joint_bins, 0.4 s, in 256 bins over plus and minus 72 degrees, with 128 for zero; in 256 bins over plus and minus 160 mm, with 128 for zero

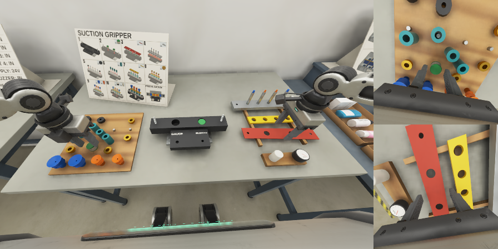R joints 99 79 -113 109 87 -76 -57, 375 -391 37, 0 0 -100, 100 -7 0, 66. L joints 98 77 -113 119 84 -76 42, 353 335 38, 0 0 -100, -1 -100 0, 41. Torso joints 388. Base. Head -3 52. Camera 115 -4 426, 61 -3 -79, -5 -100 0

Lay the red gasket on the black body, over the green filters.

128 128 128 128 128 128 128 153 126 128 127 128 126 131 129 96 128 128 128 128 128 128
